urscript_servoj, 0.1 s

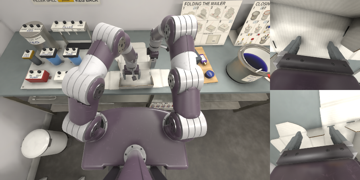R joints -8 57 -5 87 0 42 -83, 533 -124 66, -2 -1 -100, -100 -2 2, 94. L joints -25 38 28 89 0 25 26, 425 22 15, 0 0 -100, -2 100 0, 92. Torso joints 689. Base. Head 0 66. Camera -2 0 741, 41 0 -91, 0 -100 0
servoj([-0.1367, 0.9881, -0.0858, 1.5244, -0.0072, 0.7342, -1.4516]) # right
rq_move(1) # right
servoj([-0.4283, 0.6676, 0.4888, 1.5531, -0.0009, 0.4350, 0.4506]) # left
rq_move(6) # left
set_torso([0.689])
set_base([0.000, 0.000, 0.0000])
set_head([-0.0013, 1.1525])

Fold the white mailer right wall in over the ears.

servoj([-0.1353, 1.0043, -0.0762, 1.5183, -0.0093, 0.7044, -1.4502]) # right
servoj([-0.4340, 0.7067, 0.4944, 1.5302, -0.0278, 0.4274, 0.4778]) # left
rq_move(4) # left
set_torso([0.687])
set_base([0.000, 0.000, -0.0002])
